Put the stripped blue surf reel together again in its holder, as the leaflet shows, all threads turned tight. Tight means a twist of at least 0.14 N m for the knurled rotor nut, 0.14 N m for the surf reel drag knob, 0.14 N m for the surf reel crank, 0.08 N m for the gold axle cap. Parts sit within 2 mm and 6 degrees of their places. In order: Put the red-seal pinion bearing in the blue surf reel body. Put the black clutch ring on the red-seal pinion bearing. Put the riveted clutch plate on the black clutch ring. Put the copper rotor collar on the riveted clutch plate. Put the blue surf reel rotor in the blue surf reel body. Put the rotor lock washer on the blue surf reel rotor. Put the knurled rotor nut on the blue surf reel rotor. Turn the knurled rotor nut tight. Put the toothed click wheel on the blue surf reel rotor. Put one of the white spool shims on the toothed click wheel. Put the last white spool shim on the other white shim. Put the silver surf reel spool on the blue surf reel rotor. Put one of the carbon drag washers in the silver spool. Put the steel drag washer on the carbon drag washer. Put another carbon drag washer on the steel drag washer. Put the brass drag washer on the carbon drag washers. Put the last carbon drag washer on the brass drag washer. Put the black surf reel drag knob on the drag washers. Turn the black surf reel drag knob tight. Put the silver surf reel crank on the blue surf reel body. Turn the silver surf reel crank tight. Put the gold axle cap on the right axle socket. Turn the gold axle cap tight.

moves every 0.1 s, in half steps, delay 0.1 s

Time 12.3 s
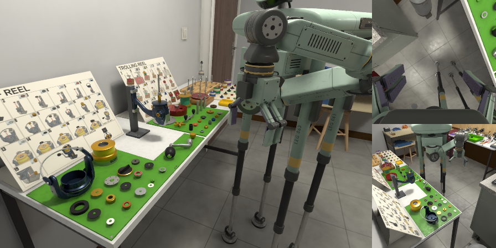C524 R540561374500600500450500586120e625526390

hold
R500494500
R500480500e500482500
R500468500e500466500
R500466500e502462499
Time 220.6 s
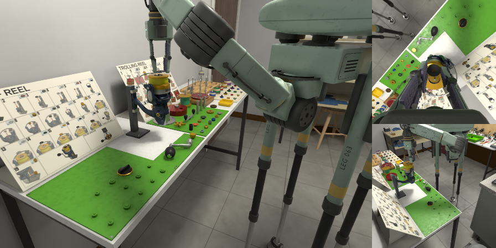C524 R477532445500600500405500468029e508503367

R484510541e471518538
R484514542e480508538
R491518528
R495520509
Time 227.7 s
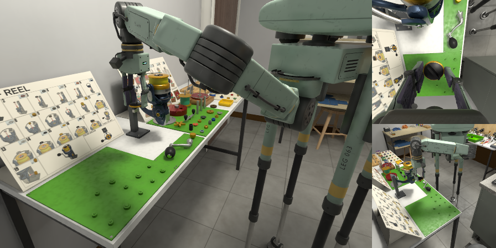C524 R460551420500600500589500455047e513513348

R527412573502454499500e480466562
R532428584501460497500e478470567
R536446596499470498500e483466574
R536470596500482500500e485470568
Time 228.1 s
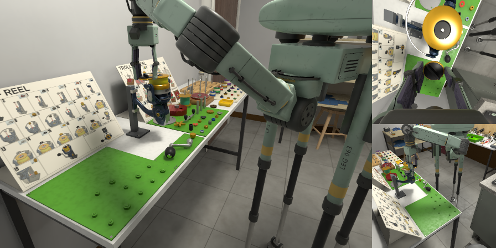C524 R467534437501600500599499485047e509506362

R533488586e483488559
R522498558e485498540
R511502533e490502522
R506502517e494502511
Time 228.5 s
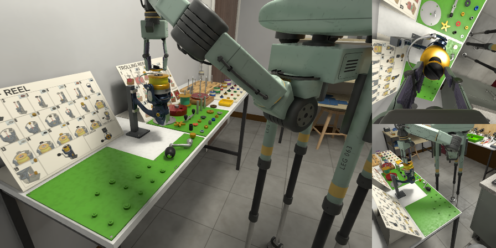C524 R473531453500600500600500491047e506502375

R503500507500498500500e498502505
R502500504
hold
hold
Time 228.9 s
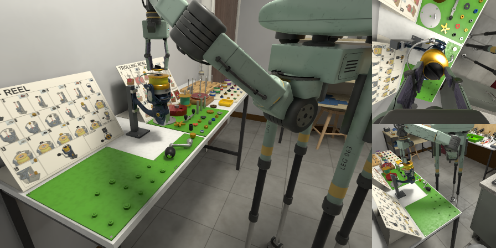C524 R474531454500600500600500492047e506502376

hold
R500500500
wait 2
R501510502
R503520501
R500520500
R500514500
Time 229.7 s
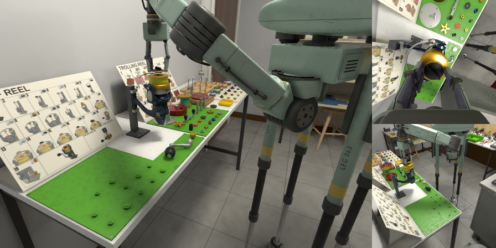C524 R474533455500600500600500491047e505503376

R500508500
hold
hold
R500504500500522500500
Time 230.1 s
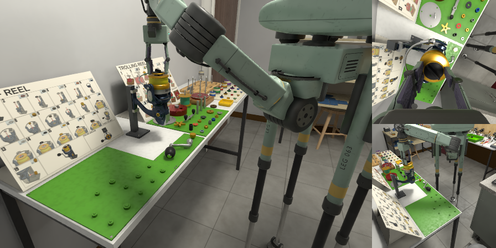C524 R474535455500600500600500492047e505503375

R499504498500546500500
R499504498500574500500
R499504498500598500500
R497504499500610500500e470544507
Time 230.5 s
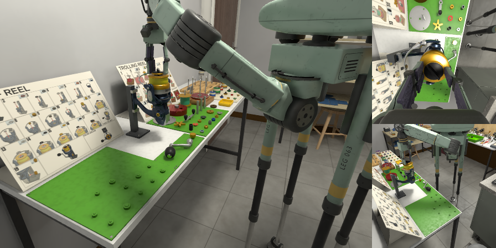C524 R474535455500600500588500452047e503506375

R498504501500610500500
R498504501500610500500
R498504501500610500500e485526505
R498504501500610500500e492514502
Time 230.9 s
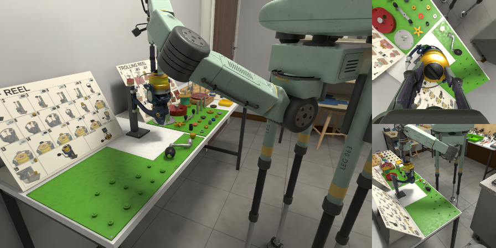C524 R474535454500600500526500403047e498514377

R498504501500612500500e497506499
R498504501500614500500e499504498
R499504503500614500500e500502500
R499504503500610500500e498502501
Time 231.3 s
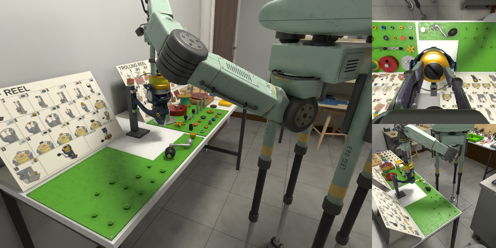C524 R474535454500600500446500416047e497516377

R499504503500610500500e498502501
R499504503500612500500e498502501
R500504504500614500500e500502500
R502504504500610500500e500500500
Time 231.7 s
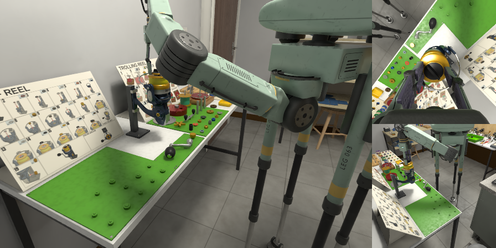C524 R473535454500600500402500482047e497516377

R502504504500610500500e498502501
R502504504500612500500e497504499
R502504504500614500500e500502500
R503504503499614498500e500502500
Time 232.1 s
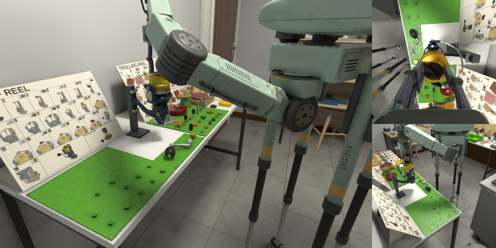C524 R473535454499600500420499559047e496516378

R503504501499610498500e499502498
R503504501499612498500e499502498
R503504501499614498500e500502500
R503504501499612498500e500502500
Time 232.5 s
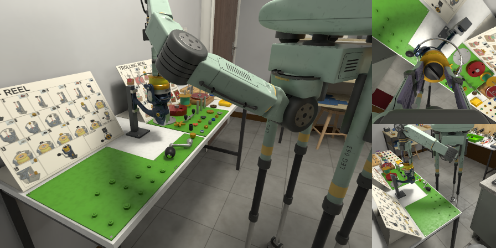C524 R473535454499600500489500599047e496516378

R503504501499610498500e500502500
R502506499499612498500e499502498
R502506499500608500500e499502498
R502504499500588500500e499502498
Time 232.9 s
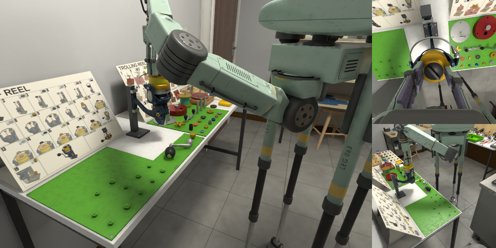C524 R473535455500600501565500576047e497516378

R502504499498562501500
R502502499497532499500e500500500
R499502498499512498510
R499500498500502500507
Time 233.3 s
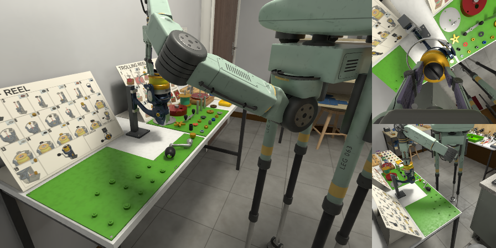C524 R474535455500600500588500547047e496516378

hold
hold
R503500501500498500500
R500500500500480500500
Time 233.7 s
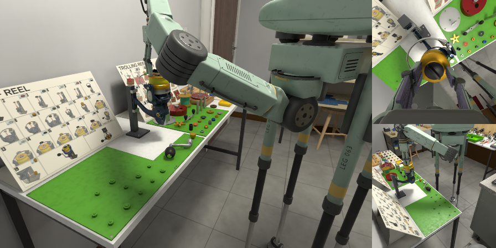C524 R474535454500600500588500547054e497516378

R500500500500456500500
R500500500500426500500
R500500500500402500500
R500500500500392500500e527458492
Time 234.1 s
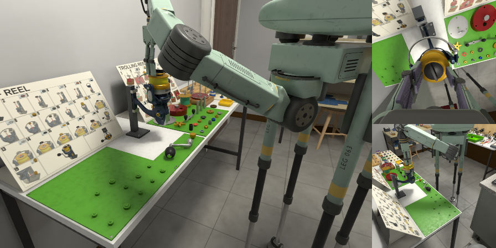C524 R474535455500600500562500578054e498513377

R500500500500386500500
R500500500500388500500e512484497
R500500500502388499500e499504498
R500502500502386499500e499502498
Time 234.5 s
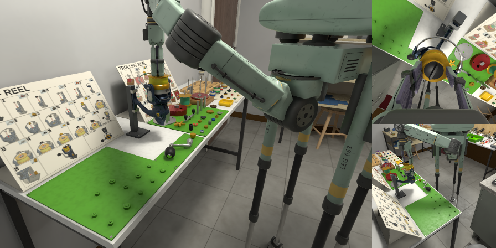C524 R474535455500600500483500599054e503506375

R500500500500388500500e499502498
R500498500500388500500e500498500
R500500500500390500500e500500500
R499500498500386500500e500500500
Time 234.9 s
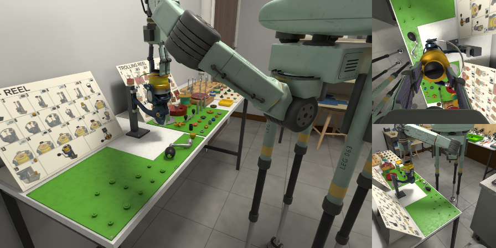C524 R474535455500600500415500553054e503506375

R500500500500390500500e503496501
R500500500500386500500e500500500
R500500500500388500500e500500500
R500500500500388500500e500500500
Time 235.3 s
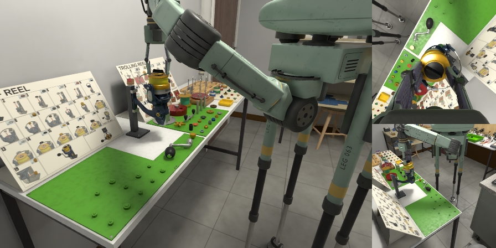C524 R474535454500600500404500473054e503506375

R500500500500388500500e500500500
R500500500500388500500e502496499
R500500500500388500500e500500500
R500500500500390500500e502500499
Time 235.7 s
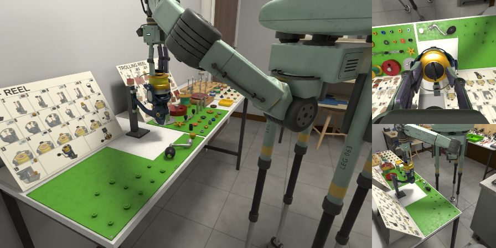C524 R474535454500600500455500411054e503506375

R500500500500386500500e500502500
R500500500500386500500e494508501
R500500500500392500500e498502501
R500502500500414500500e498504501
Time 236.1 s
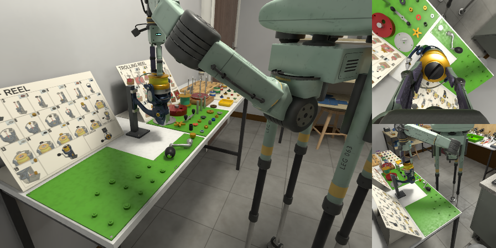C524 R474535454500600500537500407054e503506375

R500500500500440500500e496506502
R500500500500470500500
R500500500500490500500
hold
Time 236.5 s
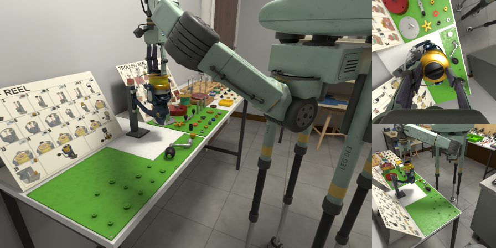C524 R474535454500600500568500427054e502507375

hold
hold
R500498500500500500489
hold
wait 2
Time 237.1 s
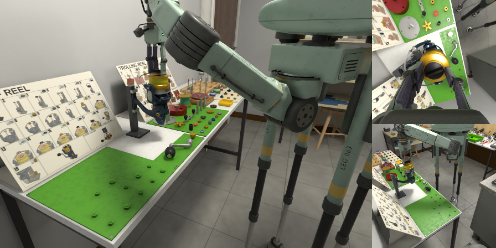C524 R474535454500600500569500427046e503507375

R500500500500504500500
R500500500500522500500
R500500500500544500500
R500500500500574500500
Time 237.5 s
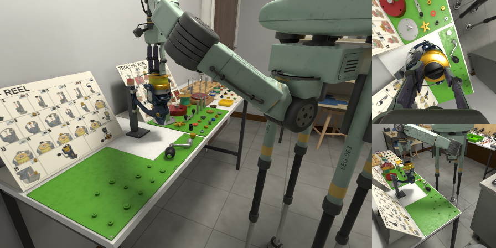C524 R474535454500600500560500420046e502507375

R500500500500598500500
R500500500500608500500e473540513
R500500500500612500500e480532509
R498500501500614500500e491514504
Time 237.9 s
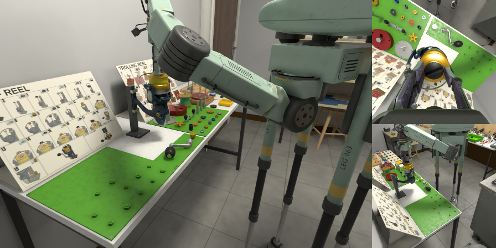C524 R474535454500600500493500400046e498514377

R498502501500614500500e498502501
R500502500500612500500e500500500
R500502500500610500500e500500500
R501502502500612500500e500500500
